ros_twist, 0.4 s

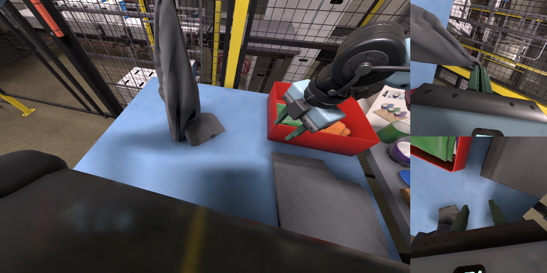R 478 -141 197, 10 10 -99, -81 -57 -14, 45. L 579 197 466, 87 28 -41, 39 13 91, 3. Base. Head 14 54. Camera 184 18 501, 56 14 -81, 25 -97 0

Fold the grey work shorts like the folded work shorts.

right_twist: {linear: {x: 0.000, y: 0.000, z: 0.000}, angular: {x: 0.00, y: 0.00, z: 0.00}}
right_gripper: {position: 0.045}
left_twist: {linear: {x: -0.048, y: -0.060, z: -0.016}, angular: {x: -0.31, y: 0.07, z: -0.26}}
left_gripper: {position: 0.006}
cmd_vel: {linear: {x: 0.000, y: 0.000}, angular: {z: 0.000}}
head: {pan: 0.00, tilt: 0.00}
